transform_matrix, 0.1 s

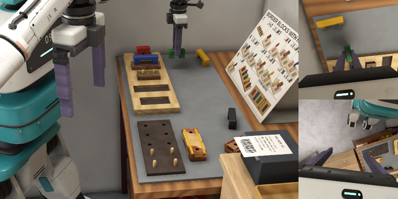R 334 -164 1154, 0 0 -100, 0 100 0, 128. L 281 682 912, 1 0 -100, 50 -86 0, 24. Base. Camera 735 -833 1591, -31 81 -50, 93 36 2
right matrix: -1.000 -0.001 0.000 0.334 -0.001 1.000 0.000 -0.164 0.000 0.000 -1.000 1.154; gripper: 0.128
left matrix: 0.865 0.502 0.006 0.281 0.502 -0.865 0.004 0.682 0.007 -0.001 -1.000 0.912; gripper: 0.024
base: 0.000 0.000 0.000

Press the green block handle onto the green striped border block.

right matrix: -1.000 0.000 0.000 0.334 0.000 1.000 0.001 -0.164 0.000 0.001 -1.000 1.154
left matrix: 0.870 0.494 0.004 0.269 0.494 -0.870 0.005 0.650 0.006 -0.002 -1.000 0.944; gripper: 0.014
